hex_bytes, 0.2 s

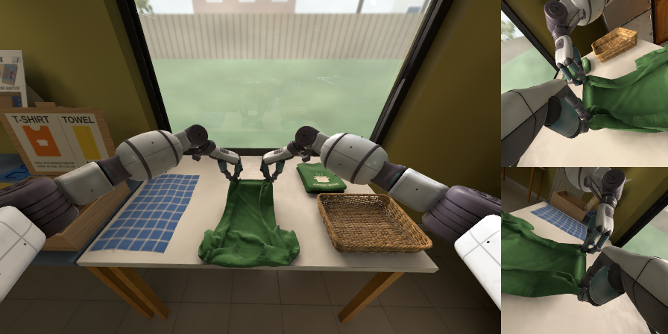R 89 488 609, -9 100 2, -97 -9 24, 0, tips 21 46 155, 29 64 155, 6 63 154. L -84 489 611, 8 100 1, -97 8 -22, 0, tips 16 -51 153, 31 -65 155, 5 -66 155. Base. Head 0 35. Camera 581, 0 57 82, 100 0 0

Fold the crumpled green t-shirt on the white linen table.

8667FE7227E4806800FFF80080080080080080080080080086980273081D80881CFF9800800800800800800800800800800800800800800
